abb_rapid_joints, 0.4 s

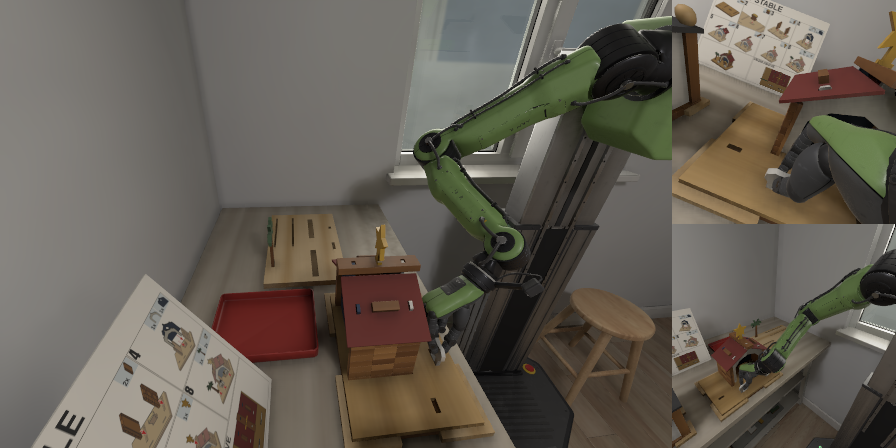R joints -31 50 112 -77 121, 311 -480 56, 25 -4 -97, 3 -100 4, 0, tips 15 38 124, 16 57 126, 7 44 67, -10 42 59. Torso joints 843. Base. Camera 680 -712 536, -87 6 -50, 5 100 4
MoveAbsJ [-31.0,50.1,112.0,-77.2,121.4], vmax, fine, tool0;
g_MoveTo 0.0;
Set_thumb [15.2,37.5,124.5];
Set_index [16.0,56.7,125.7];
Set_middle [6.7,43.9,66.9];
Set_ring [-9.8,41.8,59.4];
Set_torso [843.3];
Set_base [0.0,0.0,0.0];

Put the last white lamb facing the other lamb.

g_MoveTo 3.8;
Set_thumb [15.5,32.9,124.7];
Set_index [16.1,61.2,126.1];
Set_middle [6.7,43.9,66.7];
Set_ring [-9.8,41.8,59.3];
